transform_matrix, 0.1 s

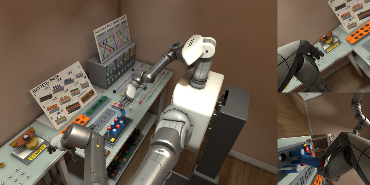R 472 -71 151, 48 46 -75, -49 85 21, 9, tips 16 33 134, 17 68 136, 7 49 67, -11 47 60. L 464 401 247, 0 0 -100, -100 0 0, 104, tips 9 10 133, 25 -112 135, 7 -113 135, -11 -113 131. Base. Camera -19 739 1013, 33 -71 -62, -89 -46 5
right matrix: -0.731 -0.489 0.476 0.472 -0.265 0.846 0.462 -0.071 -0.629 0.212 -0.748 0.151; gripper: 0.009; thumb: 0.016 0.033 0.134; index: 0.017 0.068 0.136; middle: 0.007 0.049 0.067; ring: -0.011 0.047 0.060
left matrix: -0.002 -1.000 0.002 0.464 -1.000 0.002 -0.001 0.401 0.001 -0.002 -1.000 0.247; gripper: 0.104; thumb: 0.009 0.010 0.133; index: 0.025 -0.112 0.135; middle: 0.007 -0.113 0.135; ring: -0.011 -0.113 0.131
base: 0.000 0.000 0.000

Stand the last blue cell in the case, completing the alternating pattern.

right matrix: -0.620 -0.516 0.591 0.451 -0.225 0.839 0.496 -0.068 -0.752 0.174 -0.636 0.136; gripper: 0.000; thumb: 0.020 0.071 0.117; index: 0.024 0.031 0.117; middle: 0.007 0.049 0.068; ring: -0.011 0.046 0.061
left matrix: -0.001 -1.000 0.002 0.464 -1.000 0.001 0.000 0.401 0.000 -0.002 -1.000 0.247
